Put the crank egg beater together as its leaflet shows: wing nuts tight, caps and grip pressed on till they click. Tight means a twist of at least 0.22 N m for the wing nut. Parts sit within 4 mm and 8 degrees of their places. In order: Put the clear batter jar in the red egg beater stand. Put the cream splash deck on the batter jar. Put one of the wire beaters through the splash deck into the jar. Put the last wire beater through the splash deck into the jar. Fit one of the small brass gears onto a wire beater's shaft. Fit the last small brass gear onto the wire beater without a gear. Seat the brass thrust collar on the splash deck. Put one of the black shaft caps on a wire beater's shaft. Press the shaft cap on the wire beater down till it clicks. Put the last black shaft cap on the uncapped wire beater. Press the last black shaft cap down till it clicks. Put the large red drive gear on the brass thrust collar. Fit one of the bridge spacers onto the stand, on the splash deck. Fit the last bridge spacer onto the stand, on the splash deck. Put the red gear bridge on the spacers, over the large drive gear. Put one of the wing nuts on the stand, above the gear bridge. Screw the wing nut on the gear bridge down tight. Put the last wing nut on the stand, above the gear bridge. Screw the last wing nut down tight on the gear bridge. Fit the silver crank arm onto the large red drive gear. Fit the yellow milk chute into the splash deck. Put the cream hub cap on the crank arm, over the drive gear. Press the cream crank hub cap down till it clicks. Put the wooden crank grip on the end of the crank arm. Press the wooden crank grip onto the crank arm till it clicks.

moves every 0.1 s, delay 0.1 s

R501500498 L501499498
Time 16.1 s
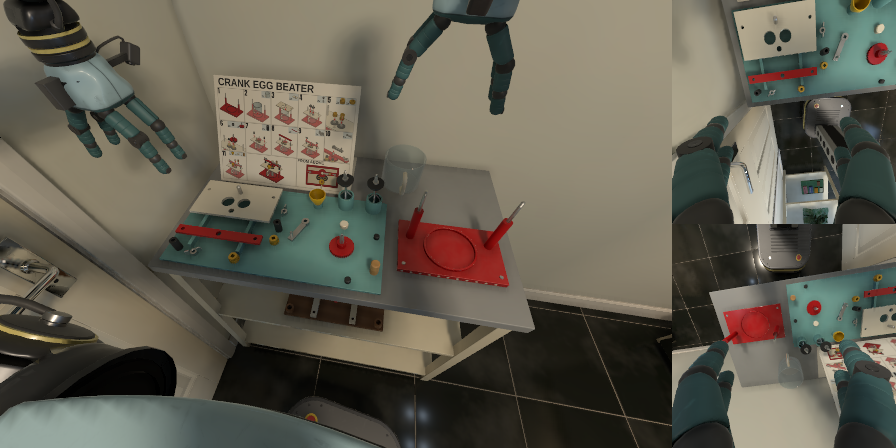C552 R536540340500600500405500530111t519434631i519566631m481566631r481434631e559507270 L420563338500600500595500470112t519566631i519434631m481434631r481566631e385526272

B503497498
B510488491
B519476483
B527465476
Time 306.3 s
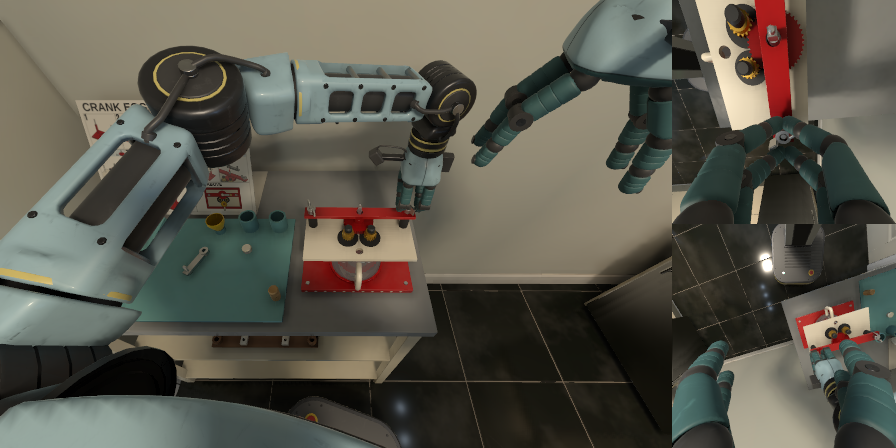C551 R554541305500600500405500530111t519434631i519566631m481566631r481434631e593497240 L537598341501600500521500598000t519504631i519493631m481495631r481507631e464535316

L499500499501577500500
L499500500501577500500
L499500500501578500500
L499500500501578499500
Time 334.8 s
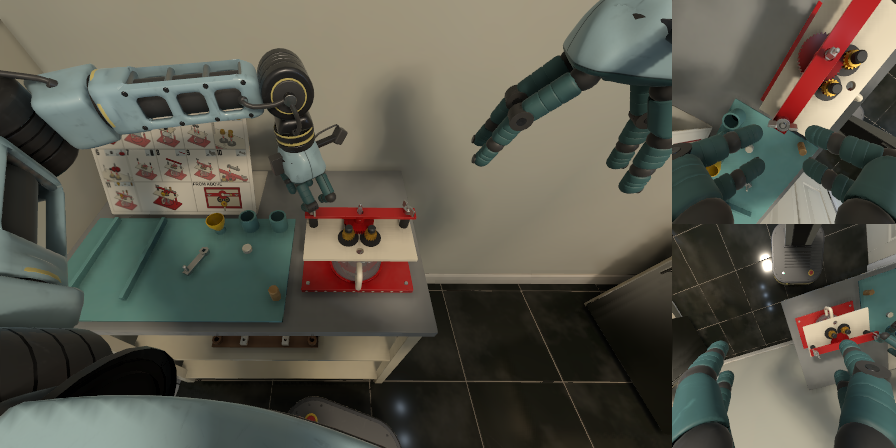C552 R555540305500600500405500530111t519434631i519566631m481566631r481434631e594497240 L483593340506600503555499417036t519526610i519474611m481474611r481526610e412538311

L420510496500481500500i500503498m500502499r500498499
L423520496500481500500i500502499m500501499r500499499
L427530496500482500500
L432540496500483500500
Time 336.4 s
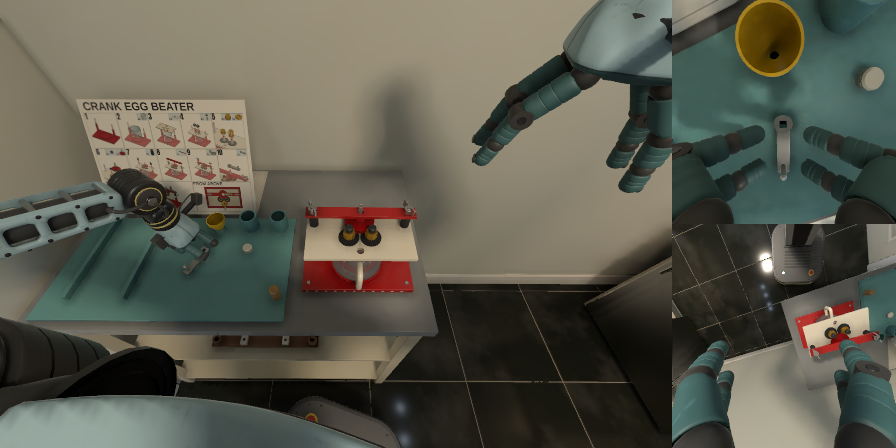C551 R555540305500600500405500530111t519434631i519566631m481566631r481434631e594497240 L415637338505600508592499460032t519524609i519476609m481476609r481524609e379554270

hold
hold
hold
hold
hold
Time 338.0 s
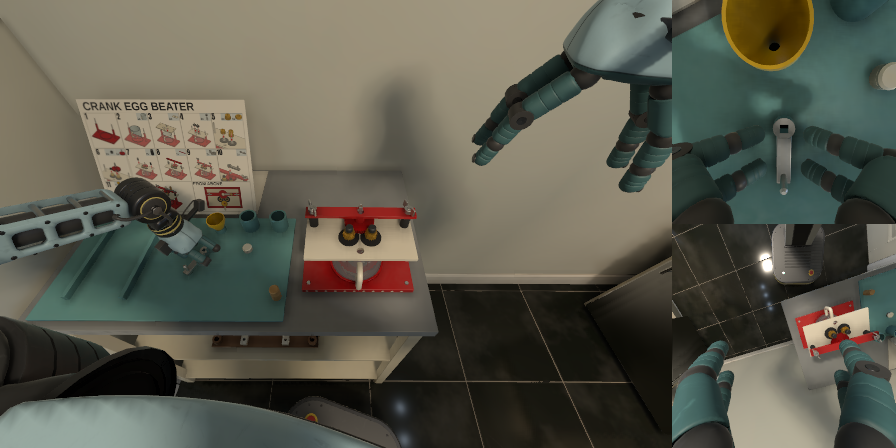C551 R555540305500600500405500530111t519434631i519566631m481566631r481434631e594497240 L415642338504600509592500461032t519524609i519476609m481476609r481524609e380554272

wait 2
L501499499
hold
Lt500495500i500505499m500505500r500495500
hold
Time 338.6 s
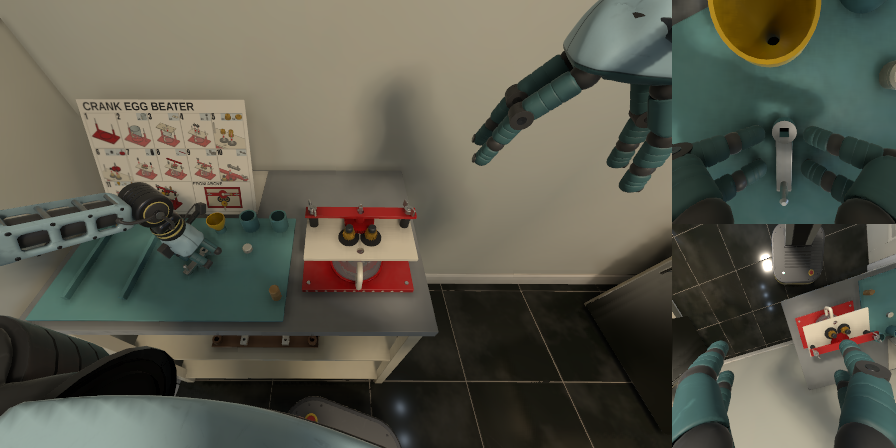C551 R555540305500600500405500530111t519434631i519566631m481566631r481434631e594497240 L414644338504600509592500461032t519524609i519476609m481476609r481524609e380554272

Li500505500m500505500r500495500
Lt500495500i500505500m500505500r500495500
Lt500495500i500505500m500505500r500495500
Li500505500m500505500r500495500
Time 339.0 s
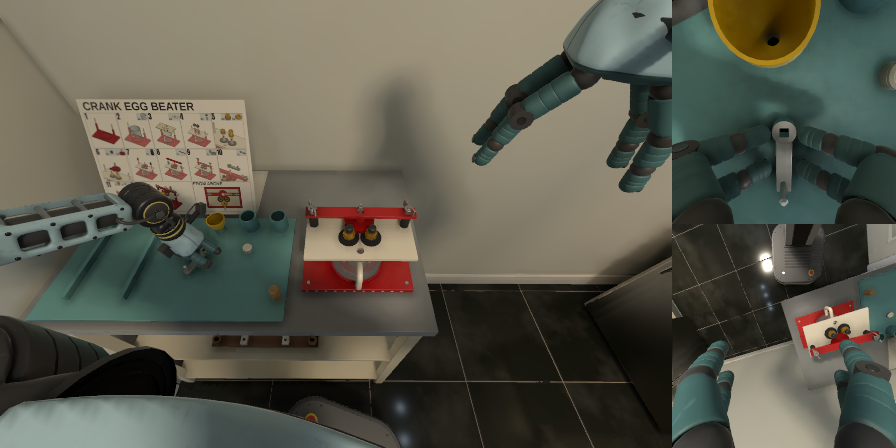C551 R555540305500600500405500530111t519434631i519566631m481566631r481434631e594497240 L414644338504599509592500460021t519519609i519481609m481481609r481519609e380554272

Lt500495500i500505500m500505500r500495500
Lt500501500i500499500m500505500r500495500
Lt500501500i500499500m500505500r500495500
Lm500505500r500495500
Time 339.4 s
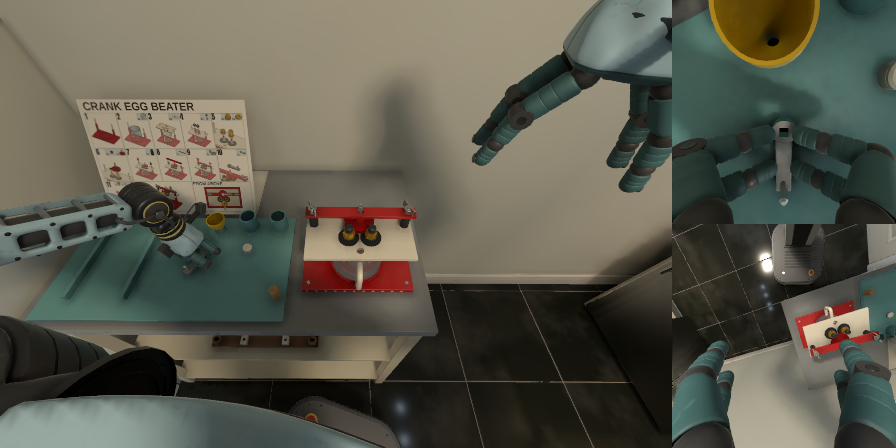C551 R555540305500600500405500530111t519434631i519566631m481566631r481434631e594497240 L414644338504599509592500460013t519514609i519485609m481486609r481514609e380554272

Lt500498500i500503499m500502499r500499499
Lt500496498i500506497m500503497r500497497
Lm500503497
Lt500497499m500503498r500497498
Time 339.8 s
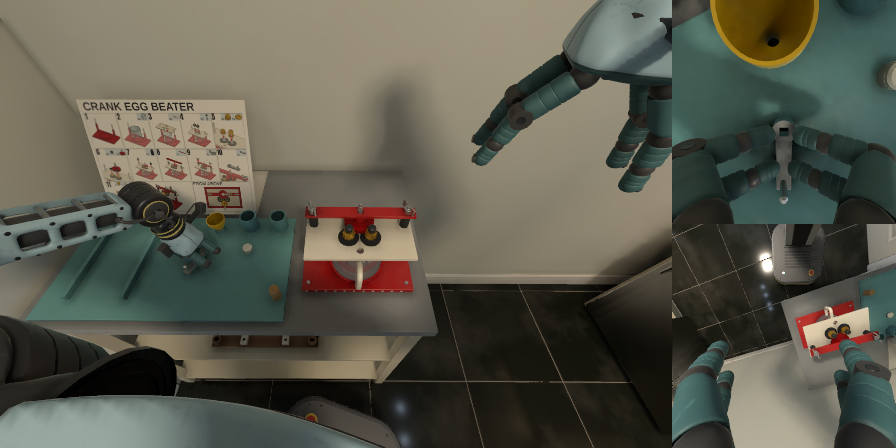C551 R555540305500600500405500530111t519434631i519566631m481566631r481434631e594497240 L414643338504600509592500461012t519514609i519486609m481489609r481511608e380554272

Lt500497499i500504498m500504498r500496498
L501497499i500505498
L501493499i500506497m500505497r500495497
L505484499500498501500t500496497m500506496r500494496
L510474499500495501500i500507496
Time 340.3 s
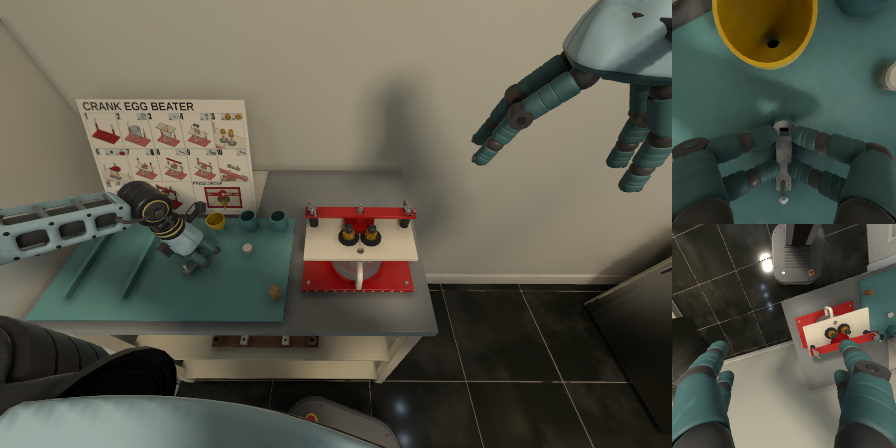C551 R555540305500600500405500530111t519434631i519566631m481566631r481434631e594497240 L415642338504599509592500461011t519513609i519487608m481489609r481511608e380554272

L518463499500490500500
L527454500500485500500
L533449501499481500500
L536447501499480500500
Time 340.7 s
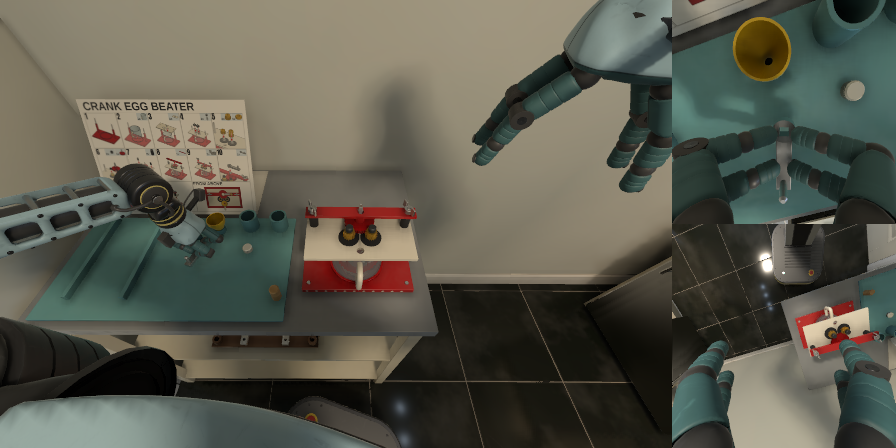C551 R555540305500600500405500530111t519434631i519566631m481566631r481434631e594497240 L420631338503599510596500471010t519513608i519487609m481489609r481511608e379554271

L538445501499479500500t500495497i500508494m500507495r500493495
L538445500500479500500
L539444500500478500500
L539445500499478500500
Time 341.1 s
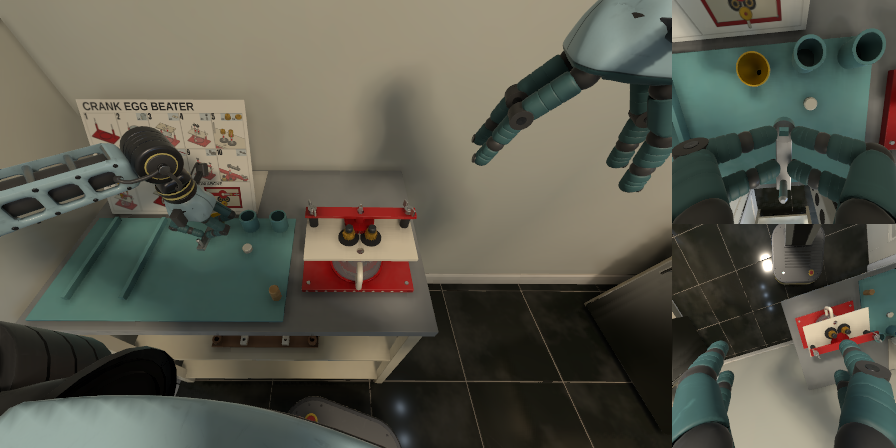C551 R555540305500600500405500530111t519434631i519566631m481566631r481434631e594497240 L432615338501600510600500493010t519513608i519487609m481489609r481511608e381552275

L541446500499478500500
L542448500499477500500e520481536
L547453501499474500500e525476540
L552460501500471500500
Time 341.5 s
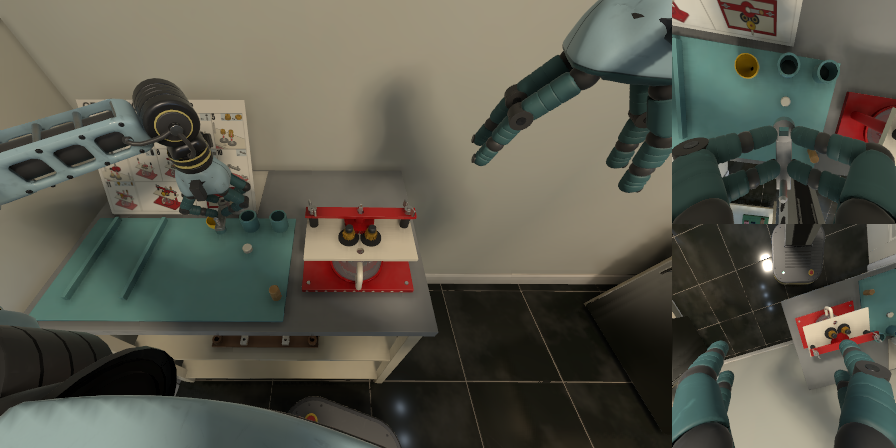C551 R555540305500600500405500530111t519434631i519566631m481566631r481434631e594497240 L444598339499600509598500518010t519513608i519487609m481489609r481511608e385549284

L558470501500468500500
L562479501500465500500
L565488501500464500500
L567494501500463499500
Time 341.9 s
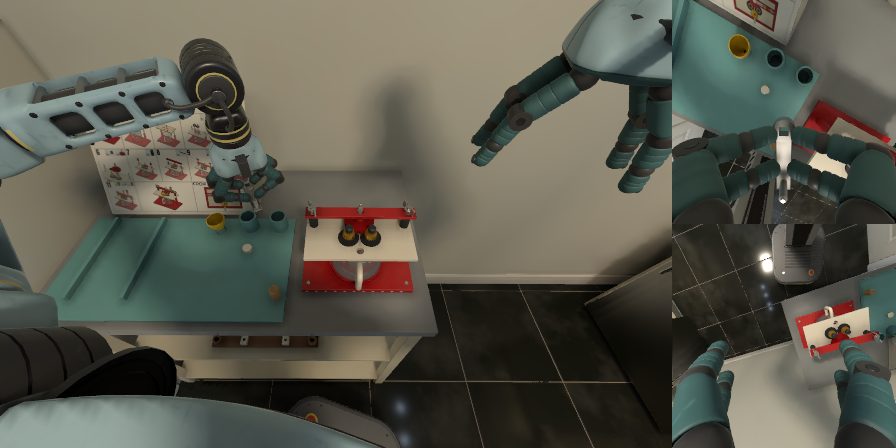C551 R555540305500600500405500530111t519434631i519566631m481566631r481434631e594497240 L462589340495600508587500550010t519513608i519487609m481489609r481511608e395541298

L568497500500463499500e558482537
L568498500500463499500
L567499501500462499500
L567499501501462499500
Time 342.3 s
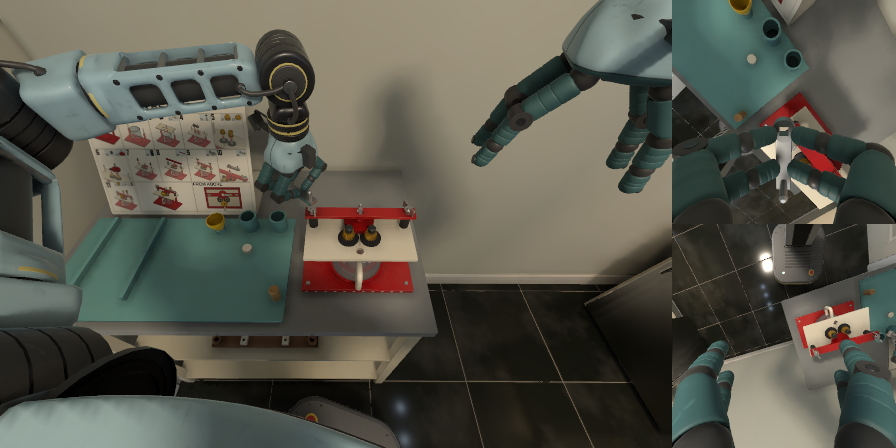C552 R555540305500600500405500530111t519434631i519566631m481566631r481434631e594497240 L480588341493600505564501577010t519513608i519487609m481489609r481511608e412535310

L567500501501462499500
L566501501501463499500
L563507501501465499500
L557513501500468499500
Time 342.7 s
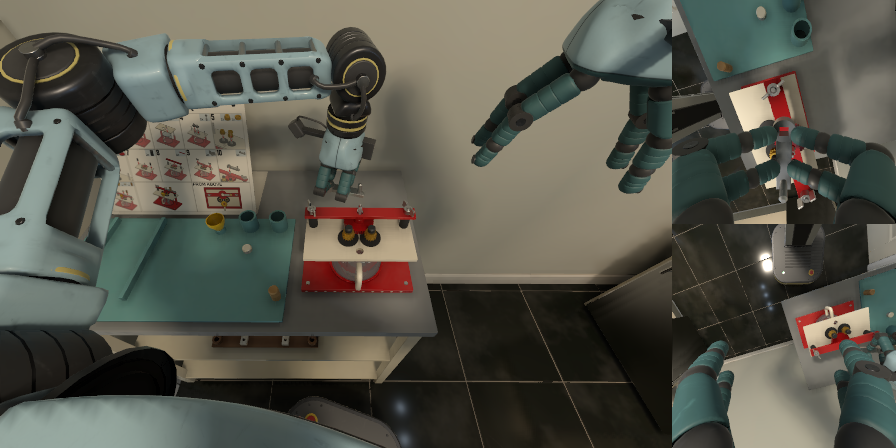C552 R554541305500600500405500530111t519434631i519566631m481566631r481434631e593497240 L503588341491600502524501597010t519513608i519486609m481489609r481511608e432533317

L542519501501477499500
L525521500501486499500
L511516500501493499500
hold
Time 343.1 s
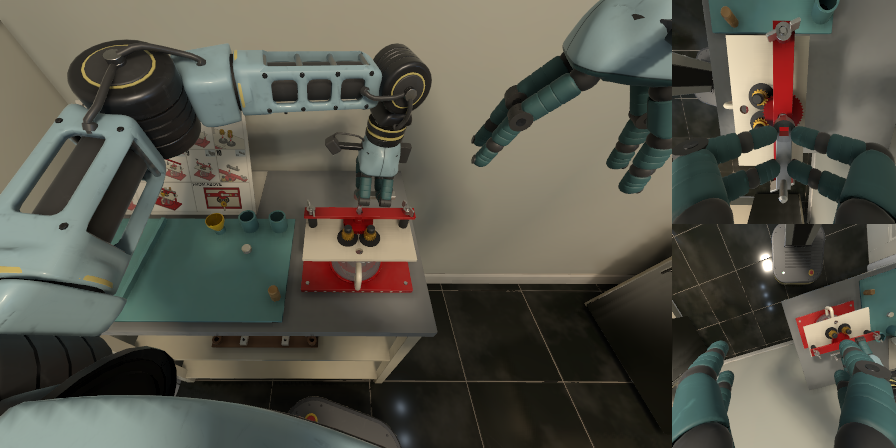C552 R554541305500600500405500530111t519434631i519566631m481566631r481434631e593497239 L516593342490600499499501600010t519513608i519486609m481489609r481511608e447535319

L500504500
hold
hold
hold
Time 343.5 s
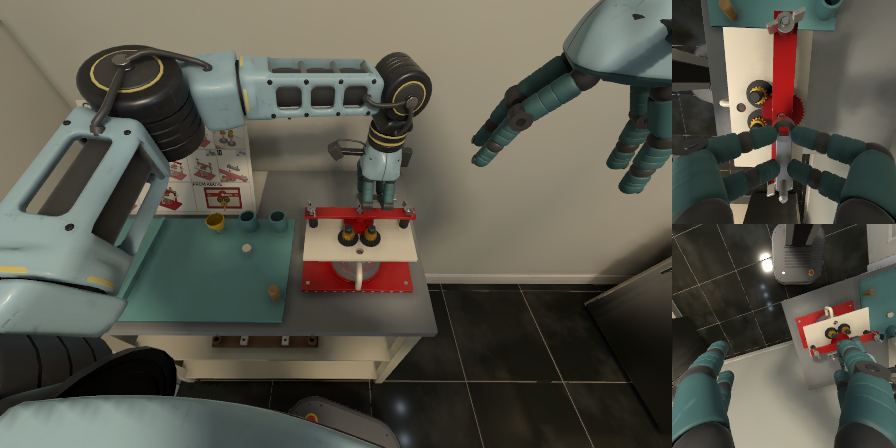C552 R554540305500600500405500530111t519434631i519566631m481566631r481434631e593497239 L516595342491600500498500600010t519513608i519486609m481489609r481511608e448536319

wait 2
L498499499
hold
L498500499
hold
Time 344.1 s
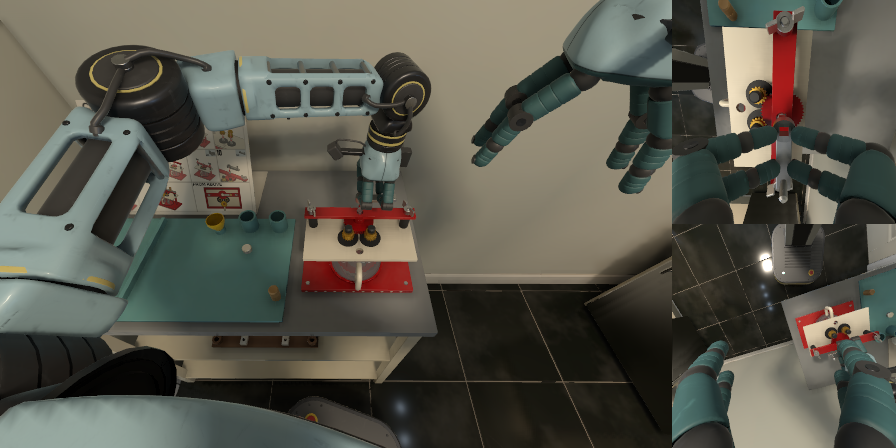C552 R554541305500600500405500530111t519434631i519566631m481566631r481434631e593497239 L516595342491600500498500600010t519513608i519486609m481489609r481511608e448536319

hold
hold
L500505498499500500500
L500511497
L500514497498501501500
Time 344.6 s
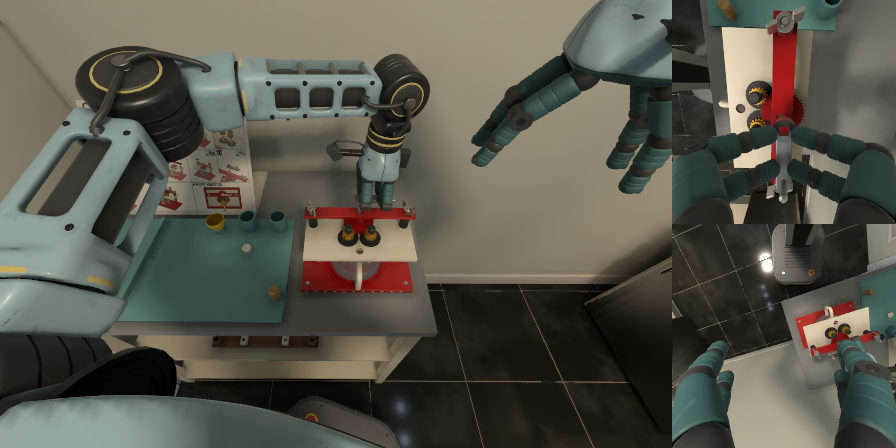C552 R554541305500600500405500530111t519434631i519566631m481566631r481434631e593497240 L516596342491600499498501600010t519513608i519486609m481489609r481511608e448536319

L500514497
L500513498
L500512498500500500500
hold
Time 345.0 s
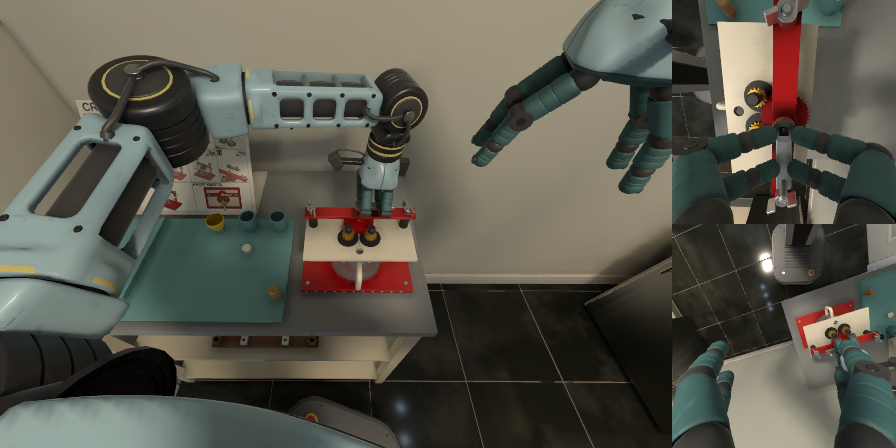C552 R554541305500600500405500530111t519434631i519566631m481566631r481434631e593497239 L516601341490599498499502600010t519513608i519486609m481489609r481511608e449538319

hold
hold
hold
Li500509493r500494496
hold
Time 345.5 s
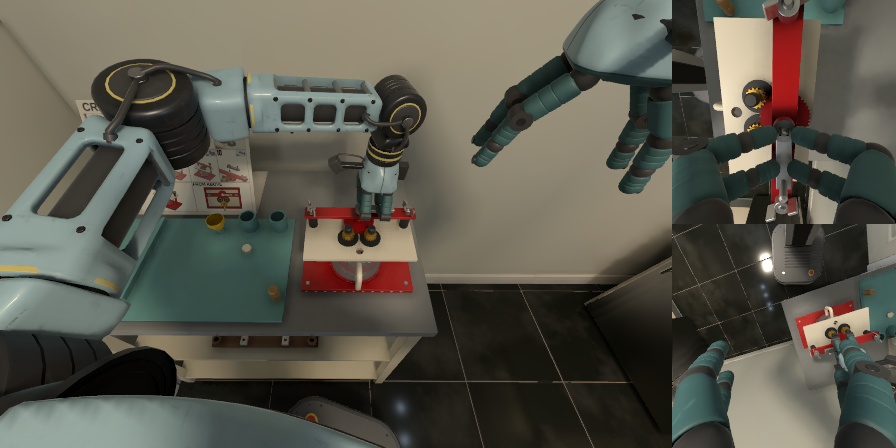C552 R554540305500600500405500530111t519434631i519566631m481566631r481434631e593497239 L516602341490600498498502600010t519513608i519486609m481489609r481511608e449539320

hold
Lt500497498i500507495m500505497r500495497
Lt500499499i500502498m500502499r500498499
Lt500501500i500499500m500499500r500501500
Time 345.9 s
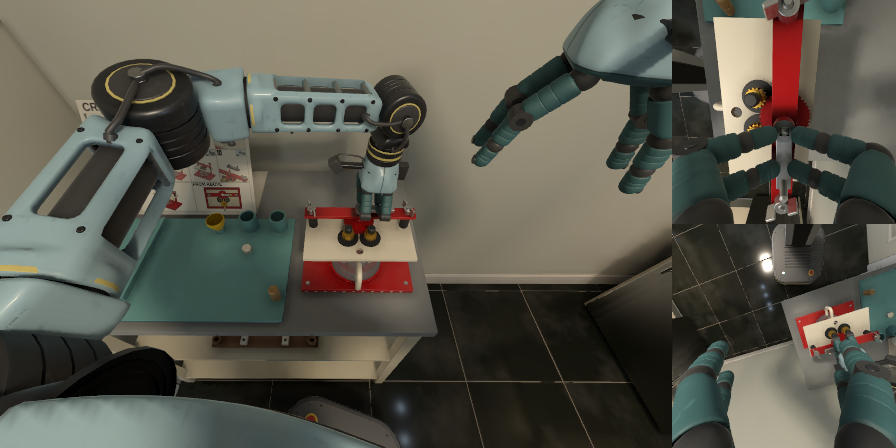C552 R554541305500600500405500530111t519434631i519566631m481566631r481434631e593497240 L516602341490600498498502600010t519513608i519487608m481489609r481511609e449539320

Lt500503500i500496500m500496500r500503500
Lt500506500i500494500m500494500r500506500
Lt500509500i500491500m500488500r500512500
Lr500510500
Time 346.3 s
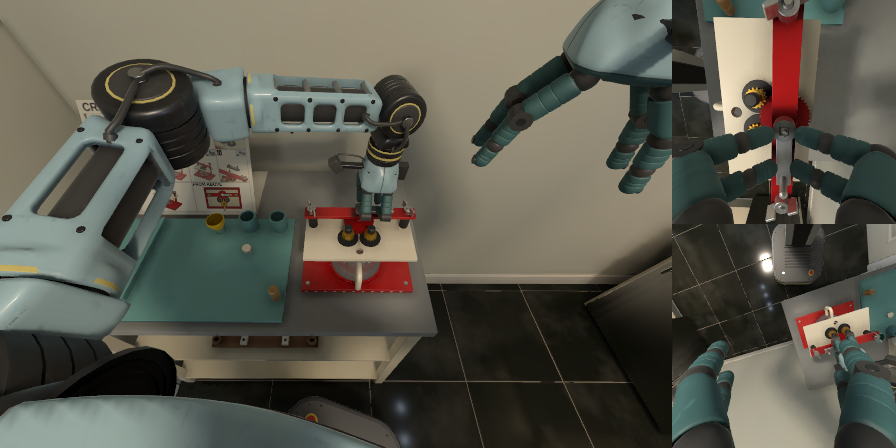C552 R554541305500600500405500530111t519434631i519566631m481566631r481434631e593497240 L516602341490600498498502600018t519518608i519483608m481485609r481515609e449539320

hold
Lm500497500
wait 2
Lt500500501i500499500
L499498499
L499494499
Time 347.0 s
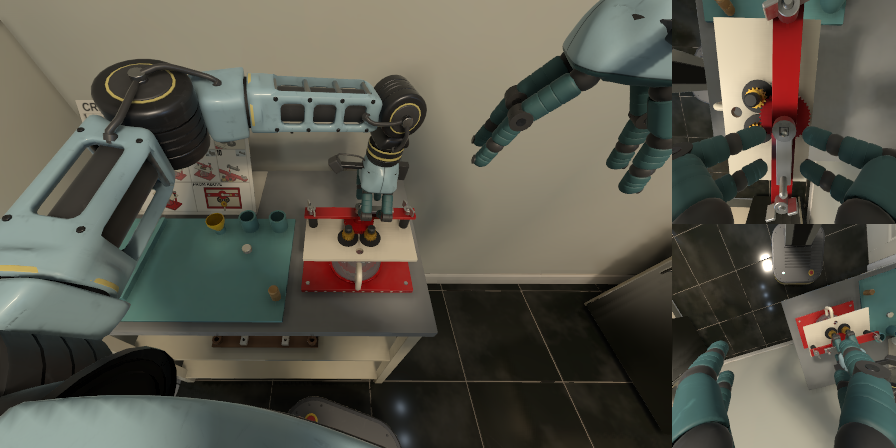C552 R554541305500600500405500530111t519434631i519566631m481566631r481434631e593497240 L516602341490600498498502600030t519523609i519477608m481477609r481523609e449539320

L499487499e500491498
L499479499i500500501
L499471499
L500470499
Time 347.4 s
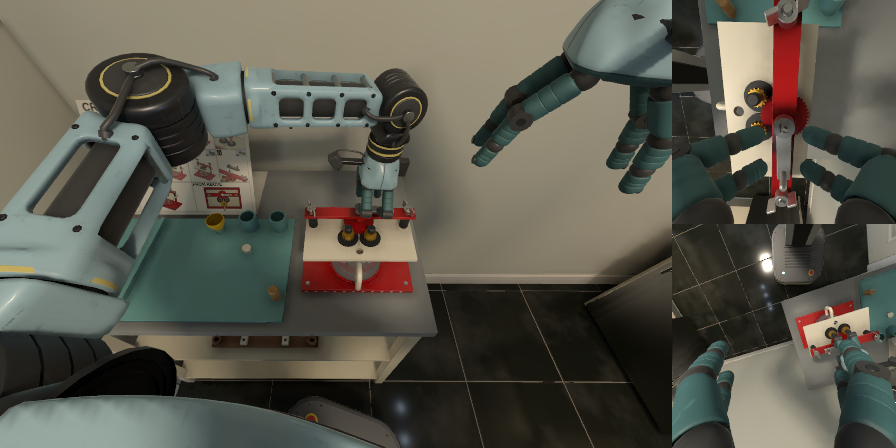C552 R554541305500600500405500530111t519434631i519566631m481566631r481434631e593497239 L516599341490600498498502600031t519523609i519476609m481477609r481523609e449537319

L499472499
L499480499
hold
hold
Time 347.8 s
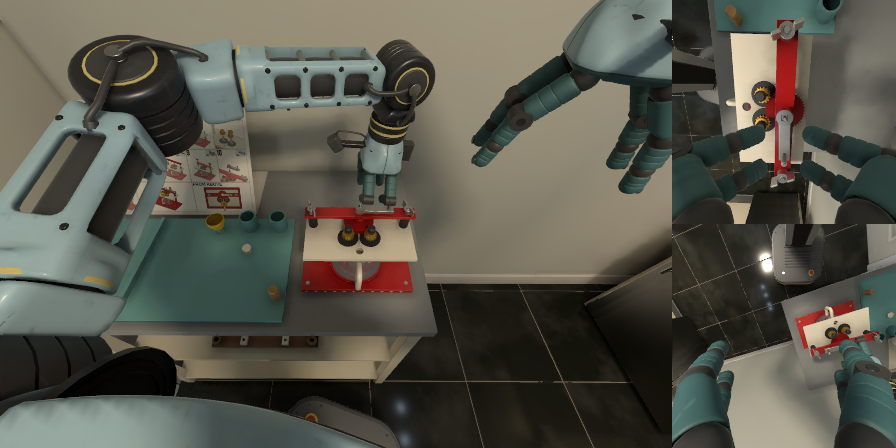C551 R554541305500600500405500530111t519434631i519566631m481566631r481434631e593497240 L516591341491600498498502600031t519523609i519476609m481477609r481523609e448533318

hold
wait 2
Lt500502502i500499502m500498503r500502503
Lt500511512i500490512m500489513r500511513
Lt500524520i500474521m500474521r500526521
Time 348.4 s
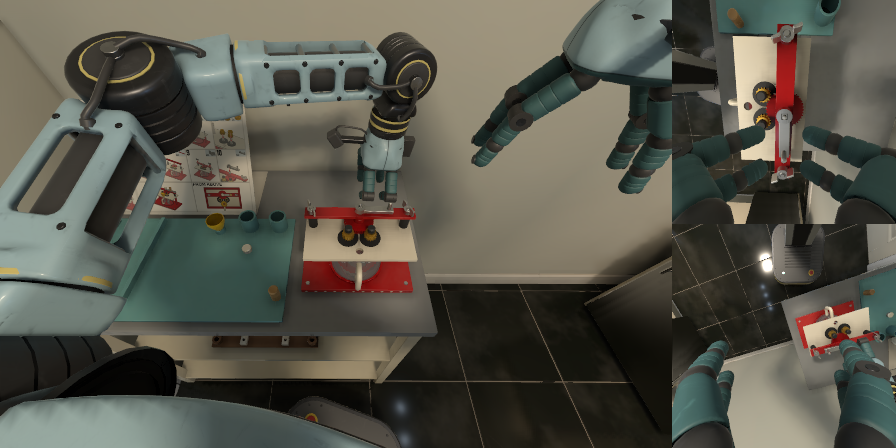C552 R554541305500600500405500530111t519434631i519566631m481566631r481434631e593497240 L516590341490600498498502600031t519524610i519476610m481476609r481524609e449533318

L500500499t500536518i500465519m500466519r500534519
Lt500531510i500468511m500468511r500532511
Li500481504m500482504r500518504
Lt500508500i500489500m500489500r500511500
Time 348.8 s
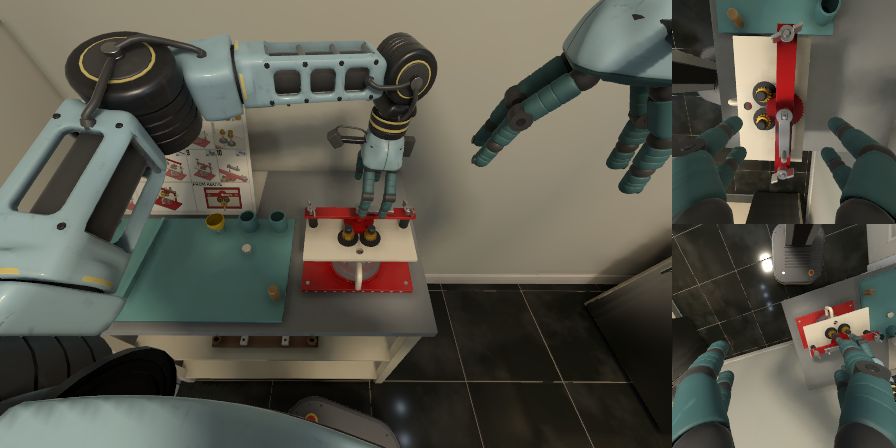C552 R554541305500600500405500530111t519434631i519566631m481566631r481434631e593497240 L516590341490600498498502600098t519558631i519444631m481445631r481555631e449533318

hold
Lt500501500
L494499500500500499500t500488500i500512500m500512500r500488500
L484499502500500498500i500512500r500488500
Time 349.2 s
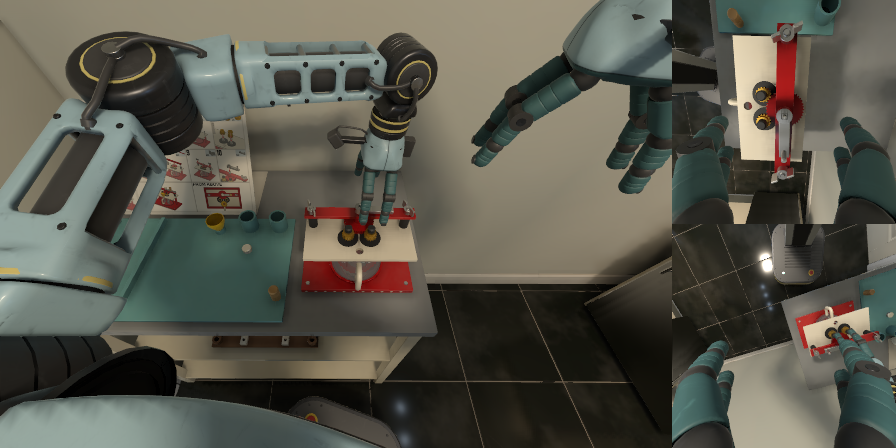C552 R554541305500600500405500530111t519434631i519566631m481566631r481434631e593497240 L516590341490600498498502600112t519566631i519434631m481434631r481566631e449533318

L469499505501500496500t500489500i500511500m500512500r500488500
L453500508501500495500t500489499i500510499m500511499r500490499
L439500511500500494500t500488500i500511500m500511500r500489500
L428500513500500493500t500488500i500511500m500512500r500489500
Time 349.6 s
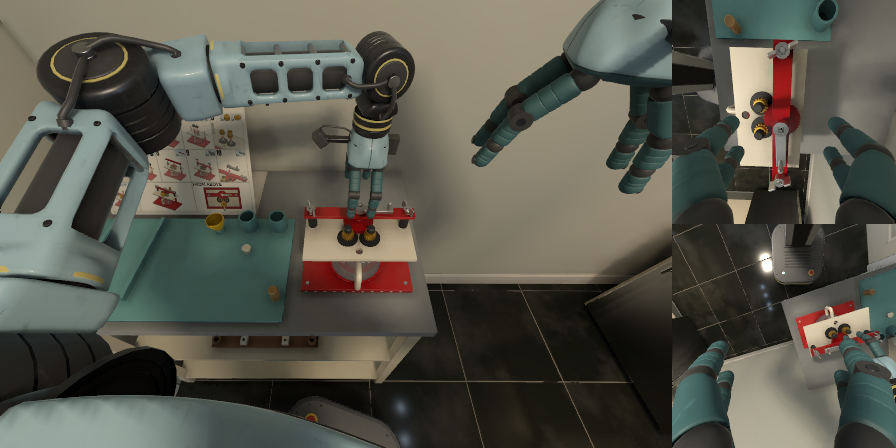C552 R554541305500600500405500530111t519434631i519566631m481566631r481434631e593497239 L509590343494600499498501600089t519552631i519447631m481448631r481552631e440533318

L422500514500501492500t500495500i500512500m500510500r500489500
L418500514500501491500t500495500i500504500m500505500r500495500
L417502514500501491500t500496500i500504500m500504500r500495500
L417504514500500492500t500497500i500503500m500503500
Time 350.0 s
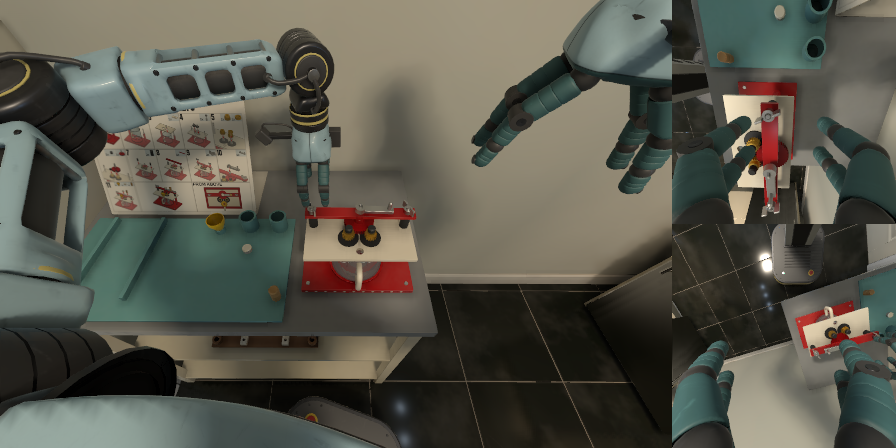C552 R554541305500600500405500530111t519434631i519566631m481566631r481434631e594497239 L490590347501600499499501600067t519542631i519458631m481459631r481541631e417536313

L419510514500500492500t500494499i500509499m500510499r500491499
L421519514500500492500t500498500i500503500m500503500r500497500
L426531513500500493500t500500501i500501500m500499500r500501500
L431541512501500493500t500502500i500498500r500503500
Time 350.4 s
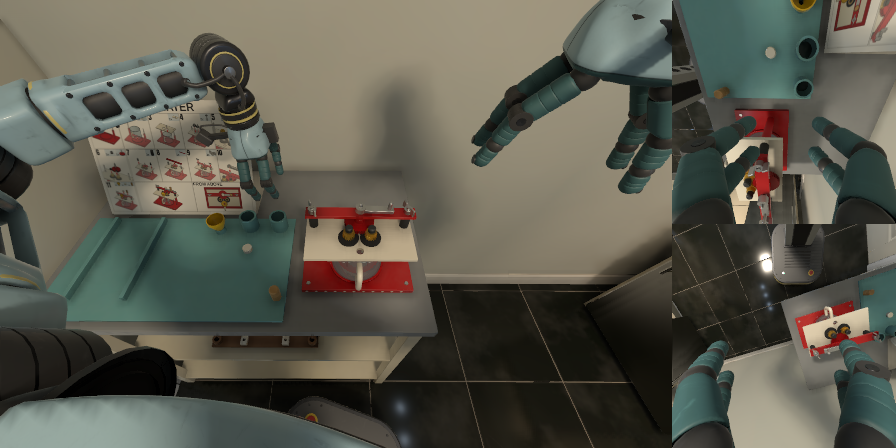C551 R555540305500600500405500530111t519434631i519566631m481566631r481434631e594497240 L462593352513599499500501600055t519536631i519464631m481466631r481535631e398543301

L436549511501500494500t500501500i500498500
L439554510501500494500
L444553509501500495500
L450550508501500496500
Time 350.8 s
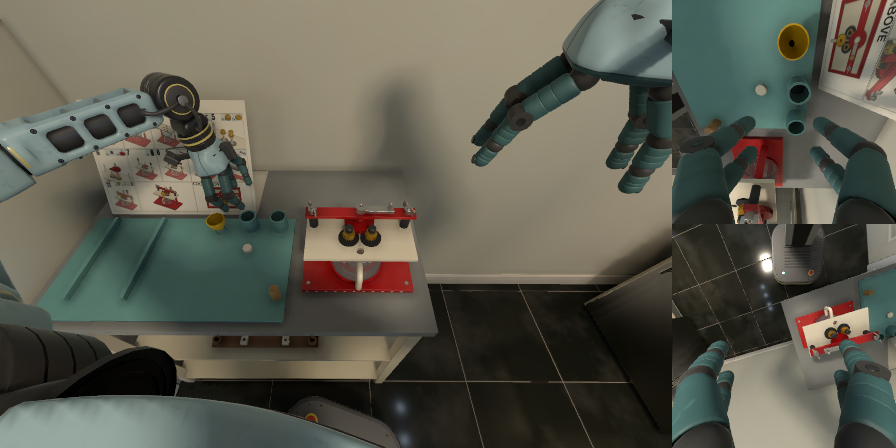C551 R555540305500600500405500530111t519434631i519566631m481566631r481434631e594497240 L441607357521598499500501600059t519538631i519462631m481462631r481538631e389549292

L460542506501500497500
L472534504501500498500
L483524502
hold
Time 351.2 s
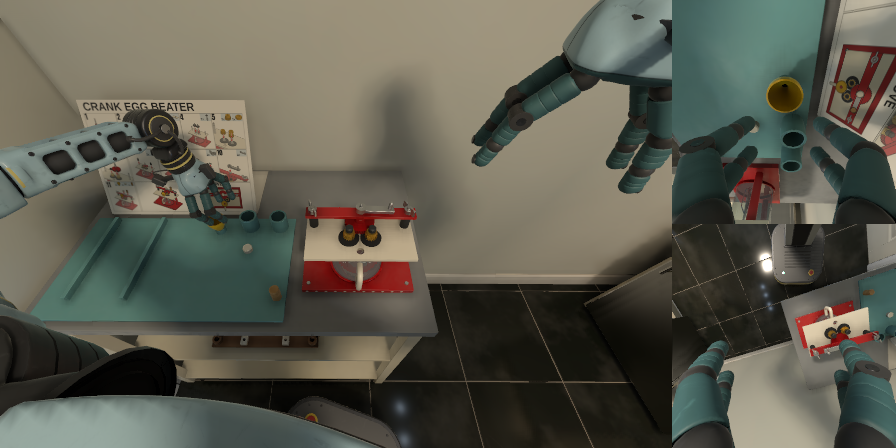C552 R555540305500600500405500530111t519434631i519566631m481566631r481434631e594497240 L428621359525597499501501600059t519538631i519462631m481462631r481538631e388552289

hold
hold
hold
hold
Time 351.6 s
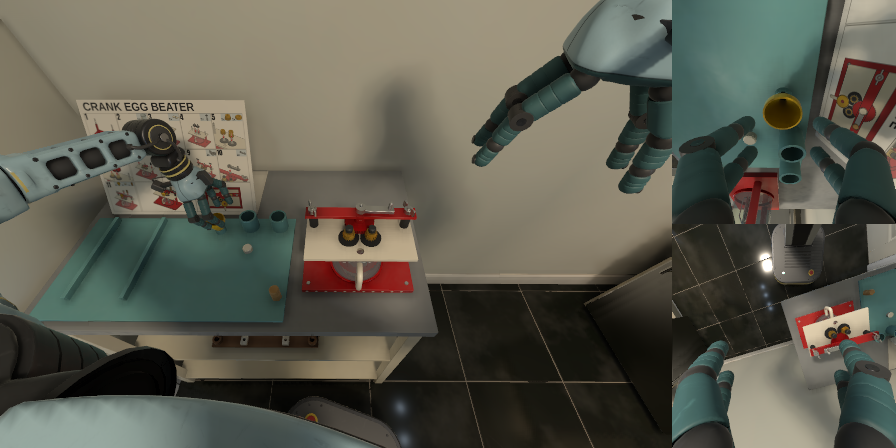C551 R555540305500600500405500530111t519434631i519566631m481566631r481434631e594497240 L425625359525597500500500600059t519538631i519462631m481462631r481538631e387552289

hold
hold
L502499499
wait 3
L501499498
hold
hold
L501504498
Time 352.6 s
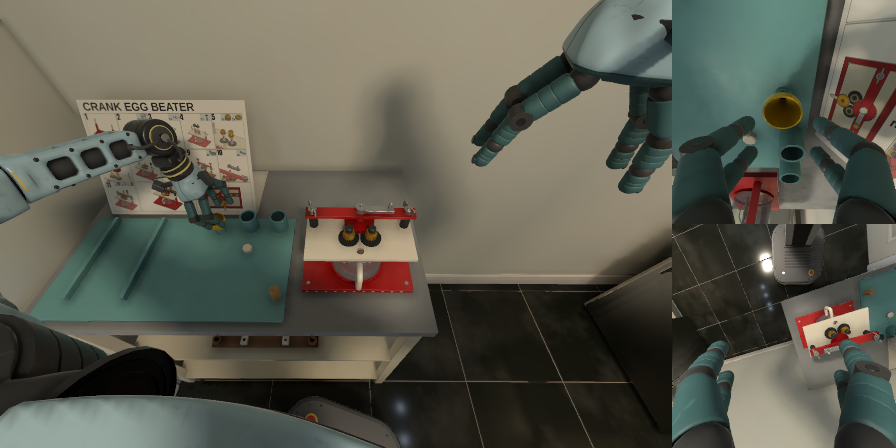C551 R555541305500600500405500530111t519434631i519566631m481566631r481434631e594497240 L426625359525597500500500600059t519538631i519462631m481462631r481538631e387553289

L501509498e501499504
L501513498e502499503
L500513498e503500505
L500510498
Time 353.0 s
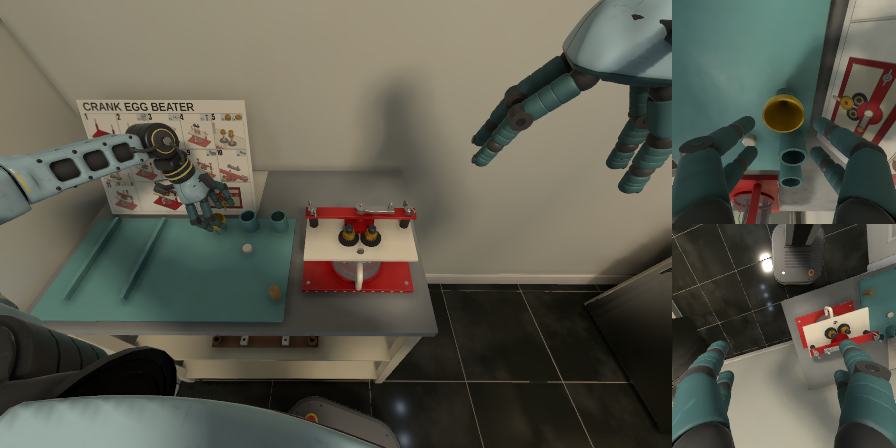C551 R555540305500600500405500530111t519434631i519566631m481566631r481434631e594497240 L426627359526597500501500600059t519538631i519462631m481462631r481538631e388552290

hold
hold
hold
hold
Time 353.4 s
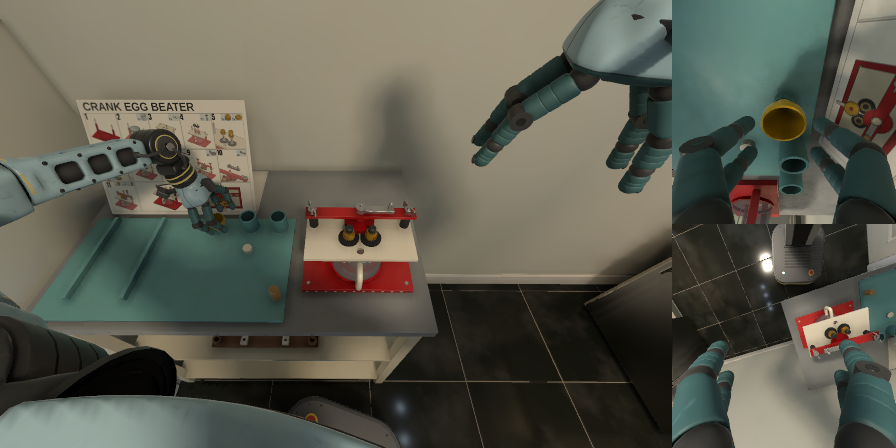C551 R555540305500600500405500530111t519434631i519566631m481566631r481434631e594497240 L426630359525597500500500600059t519538631i519462631m481462631r481538631e388552290

Lt500494500i500506500m500506500r500494500
Lt500488500i500512500m500512500r500488500
Lt500488500i500512500m500512500r500488500
Lt500497500i500505500m500505500r500495500
Lt500495499i500508498m500508498r500492498
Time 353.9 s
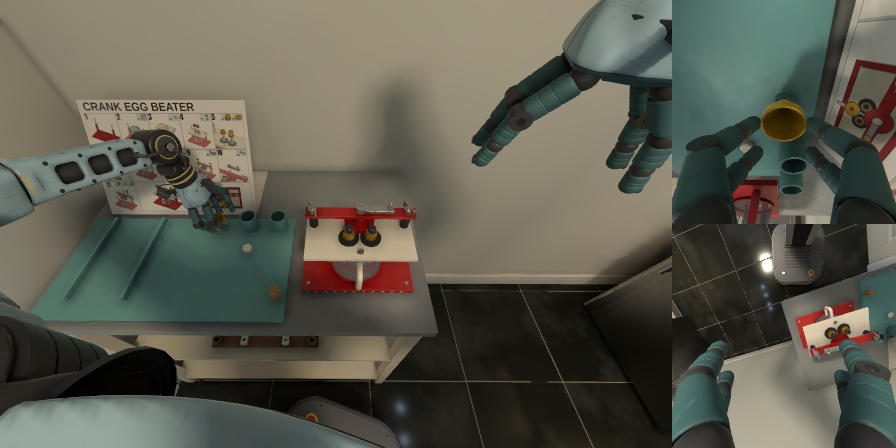C551 R555540305500600500405500530111t519434631i519566631m481566631r481434631e594497240 L426630359525597500500500600042t519528631i519470631m481471631r481529631e388553290

Li500509498m500507498r500493498
Lt500493498i500510498m500508498r500492498
L501496499
L501491499t500493499r500497500
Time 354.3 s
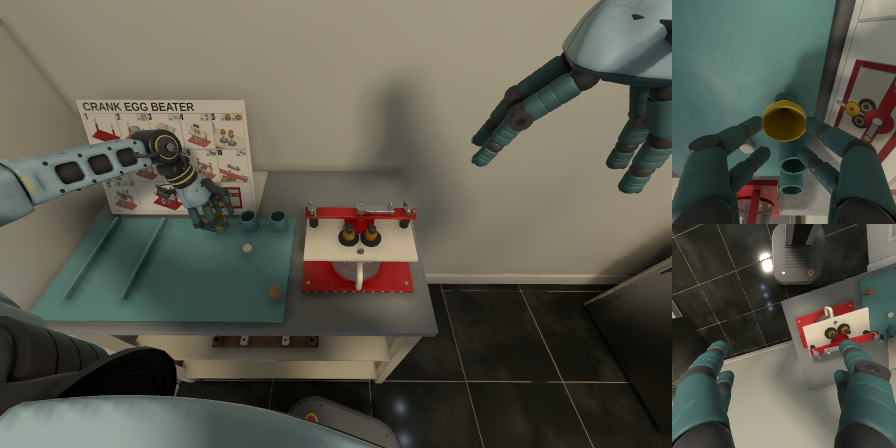C551 R555540305500600500405500530111t519434631i519566631m481566631r481434631e594497240 L426630359525597500500500600039t519528631i519472631m481478630r481522629e388553290

L500482499t500494499
L502473498
L510461494500504500500
L521451489500509500500
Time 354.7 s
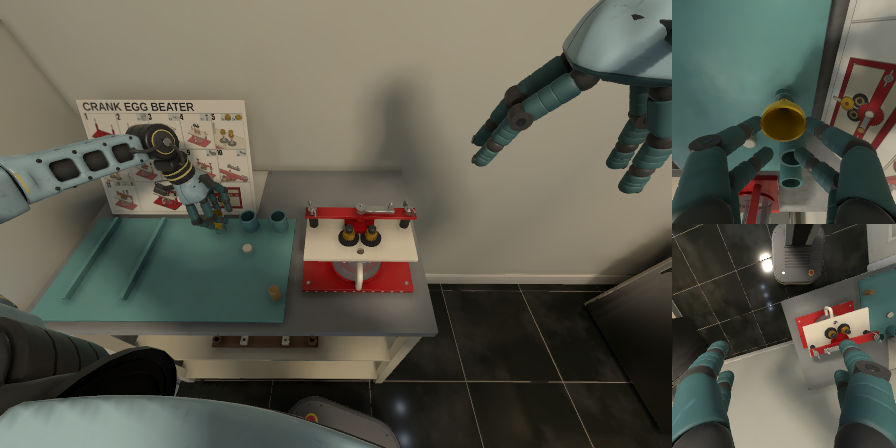C552 R555541305500600500405500530111t519434631i519566631m481566631r481434631e594497240 L426626359525597500500500600039t519527631i519472631m481481629r481519629e387552289

L533444484500514500500
L542439481500518500500
L546436479500520500500
L549435477500521500500
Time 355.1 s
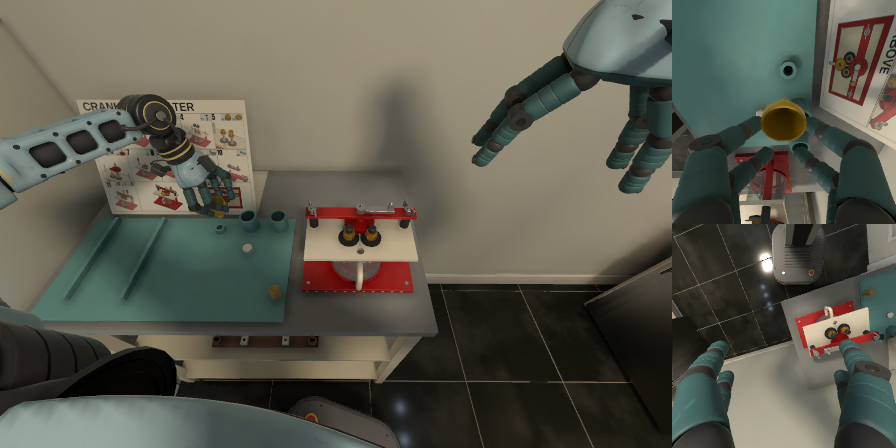C551 R555540305500600500405500530111t519434631i519566631m481566631r481434631e594497240 L434610355525597497512499599039t519527631i519472631m481481629r481519629e387550288

L552436476499523500500e514482518
L555440474499524500500
L561449472499527500500
L567460469499529500500
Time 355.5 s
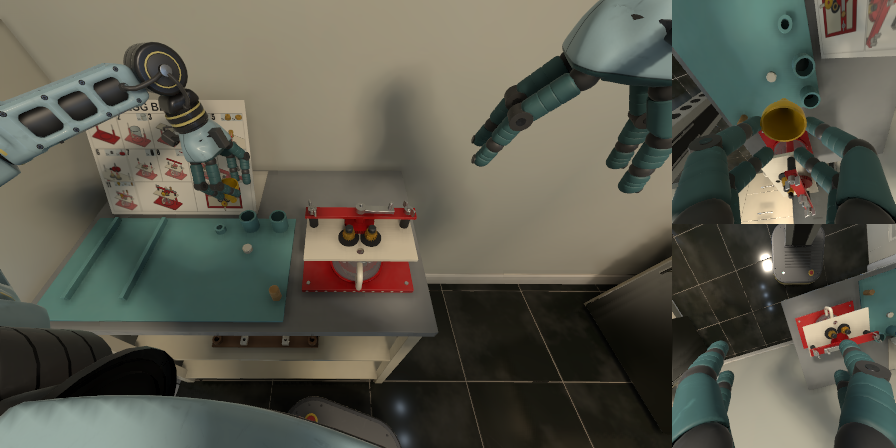C551 R555540305500600500405500530111t519434631i519566631m481566631r481434631e594497240 L449590349524597492535499594039t519527631i519472631m481481629r481519629e390545293

L573474466499531500500
L576485465500532499500
L578493464500533499500e547484535
L578497463500534499500e552485534
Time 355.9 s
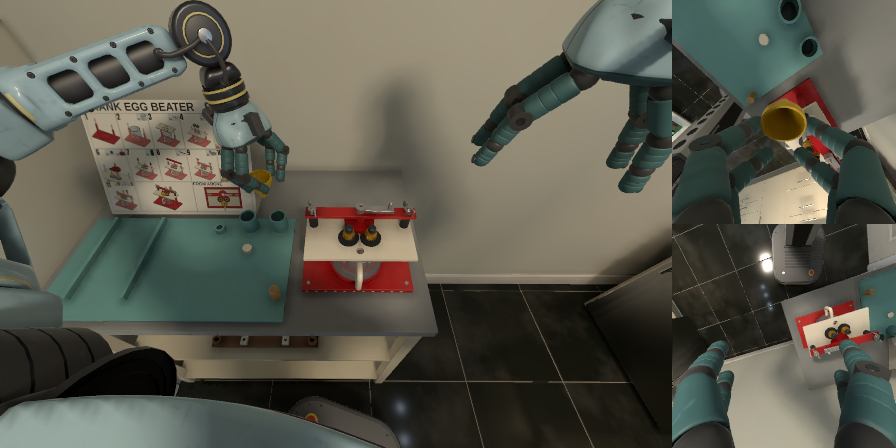C551 R555540305500600500405500530111t519434631i519566631m481566631r481434631e594497240 L470580339519597485562500578039t519527631i519472631m481481629r481519629e399540302

L579499463499534499500e559487533
L578502463499533499500e564490530
L575513465499531499500e565496526
L567526468500528499500
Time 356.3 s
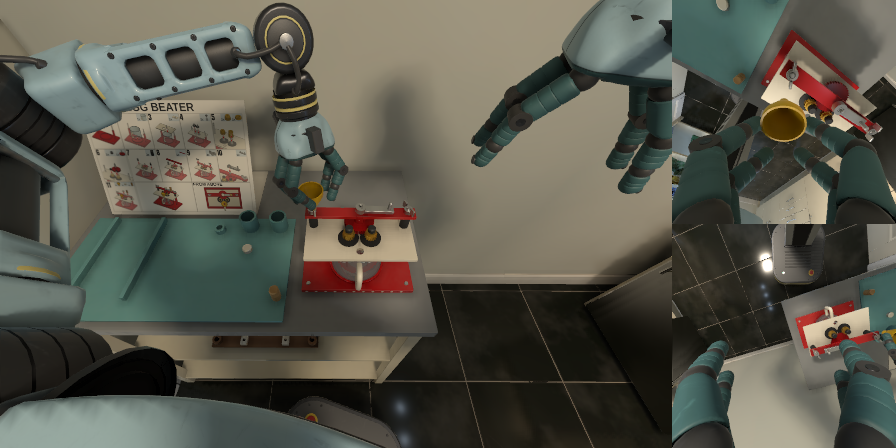C551 R555541305500600500405500530111t519434631i519566631m481566631r481434631e594497240 L494580329513597479586500551039t519527631i519472631m481481629r481519629e416535313

L550540476500521498500
L532548483500514498500
L517545491
L507537495
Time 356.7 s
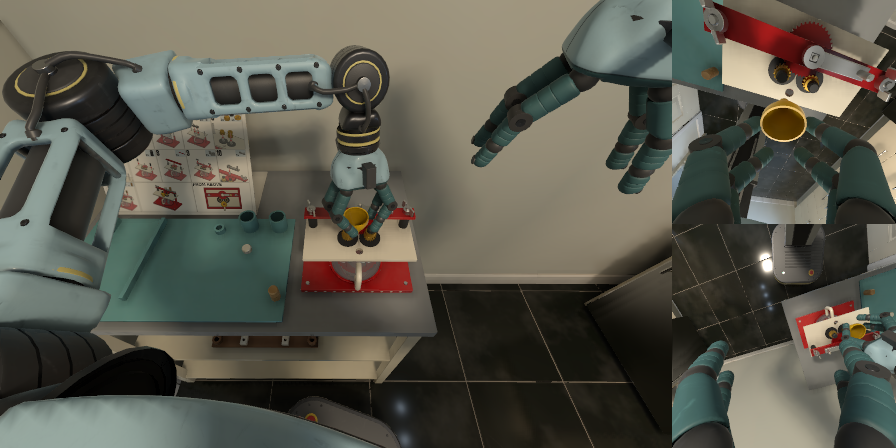C551 R554541305500600500405500530111t519434631i519566631m481566631r481434631e593497240 L511590321507597476596500528039t519527631i519472631m481481629r481519629e432537318

L502524497
hold
hold
hold
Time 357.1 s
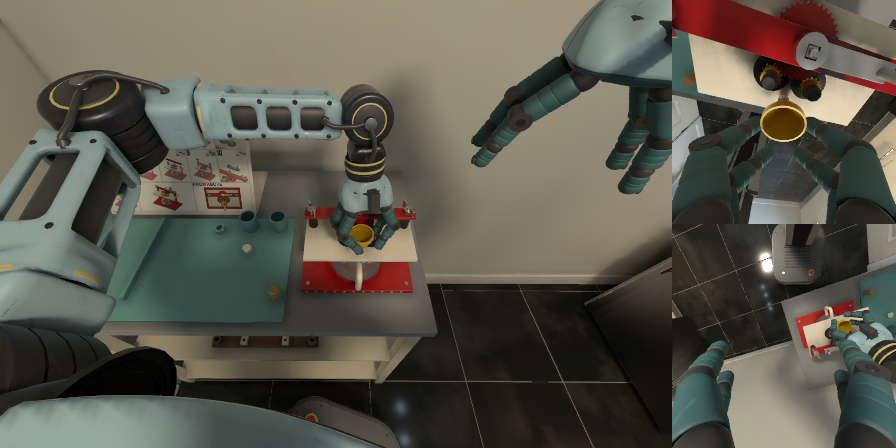C552 R554541305500600500405500530111t519434631i519566631m481566631r481434631e593497239 L513599320507597476597499525039t519527631i519472631m481481629r481519629e434542319

L500500499
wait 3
L499500499
hold
hold
L499502498501500502500
L500505497501500503500
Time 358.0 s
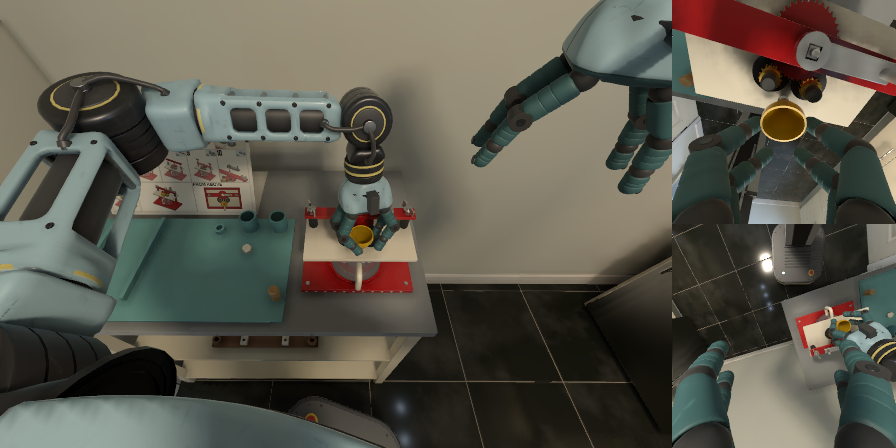C552 R554541305500600500405500530111t519434631i519566631m481566631r481434631e593497240 L513600320508597476597499525039t519527631i519472631m481481629r481519629e434542319

L500508497
L500509498
L500512499
L500513499
